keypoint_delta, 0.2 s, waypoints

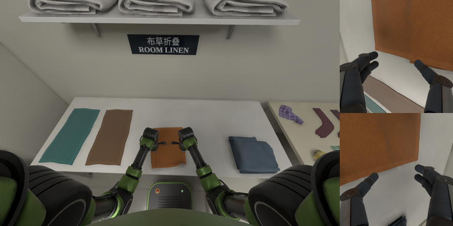R 93 879 344, 0 88 47, -1 -47 88, 79, tips 0 -49 146, 12 48 147, -12 48 147. L -110 879 342, 0 88 47, 1 47 -88, 79, tips 0 48 146, 12 -47 147, -12 -47 147. Base. Head 0 55. Camera 1802, 0 82 57, 100 0 0

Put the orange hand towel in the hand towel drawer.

R498516510499499498501509491t500502500i500500500m500498500 L498516502500498497500506491t500498500i500500500m500501500 B499500500 E499500
